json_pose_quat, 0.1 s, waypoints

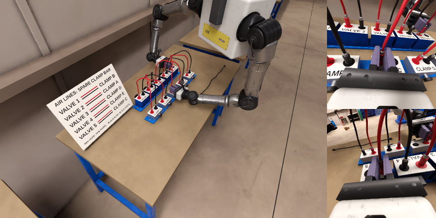R 151 -358 103, -45 89 -9, 89 45 1, 12. L 253 -132 74, 37 -93 -9, -93 -37 0, 12. Base. Camera 772 719 885, -33 -62 -71, -89 46 1
{"right": {"position": [0.151, -0.358, 0.103], "rotation": [0.575, -0.384, -0.629, -0.356], "gripper": 0.012}, "left": {"position": [0.253, -0.132, 0.074], "rotation": [0.379, 0.610, -0.414, 0.559], "gripper": 0.012}, "base": [0.000, 0.000, 0.000]}

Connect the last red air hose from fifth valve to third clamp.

{"right": {"position": [0.151, -0.358, 0.098], "rotation": [0.570, -0.388, -0.633, -0.352], "gripper": 0.000}, "left": {"position": [0.253, -0.130, 0.069], "rotation": [0.379, 0.610, -0.413, 0.560], "gripper": 0.000}}
